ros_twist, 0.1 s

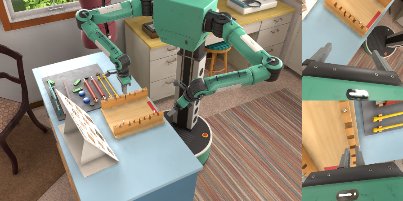R 489 -146 124, 0 -1 -100, -53 -85 1, 15. L 562 245 237, -2 -53 -85, -100 4 1, 110. Base. Camera 1602 760 1267, -64 -41 -65, -54 84 0

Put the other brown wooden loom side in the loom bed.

right_twist: {linear: {x: 0.000, y: 0.000, z: 0.000}, angular: {x: 0.00, y: 0.00, z: 0.00}}
right_gripper: {position: 0.000}
left_twist: {linear: {x: 0.000, y: 0.000, z: 0.000}, angular: {x: 0.00, y: 0.00, z: 0.00}}
left_gripper: {position: 0.110}
cmd_vel: {linear: {x: 0.000, y: 0.000}, angular: {z: 0.00}}
